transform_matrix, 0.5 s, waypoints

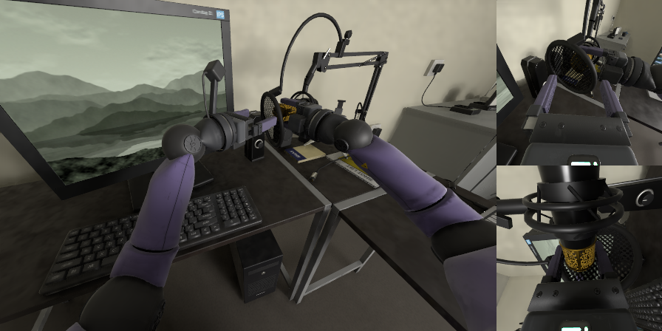R 558 -259 234, 96 26 0, 1 -2 -100, 45. L 515 -165 244, 49 -87 0, -87 -49 0, 68. Camera 172 -31 367, 78 -26 -57, -32 -95 0
right matrix: 0.263 0.010 0.965 0.558 -0.964 -0.022 0.263 -0.259 0.024 -1.000 0.003 0.234; gripper: 0.045
left matrix: -0.001 -0.872 0.489 0.515 -0.005 -0.489 -0.872 -0.165 1.000 -0.004 -0.004 0.244; gripper: 0.068

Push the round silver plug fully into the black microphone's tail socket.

right matrix: 0.264 0.007 0.965 0.557 -0.964 -0.023 0.264 -0.259 0.024 -1.000 0.001 0.232; gripper: 0.068
left matrix: 0.000 -0.870 0.493 0.515 -0.006 -0.493 -0.870 -0.165 1.000 -0.003 -0.005 0.243
